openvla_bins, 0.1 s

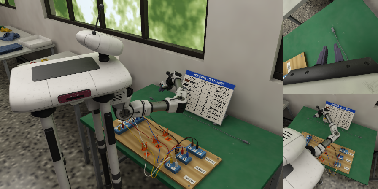R 159 -36 2003, -43 44 79, 84 -12 53, 21. Base. Camera 1080, -5 -88 -48

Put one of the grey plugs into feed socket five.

124 128 139 135 123 120 48 128 128 128
